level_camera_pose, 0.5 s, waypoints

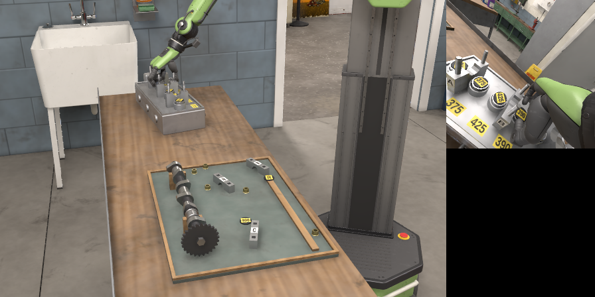R -218 607 1798, 0 100 0, -88 0 -47, 21, tips 17 22 106, 17 72 108, 7 43 70, -10 40 63. Base. Camera 1562, -1 43 90, 100 1 0
R445652700500600500412500453021t500500500i500500500m500500500r500500500 B500500500

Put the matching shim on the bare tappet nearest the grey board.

R445648700500600500412500453021m500500504r500500503
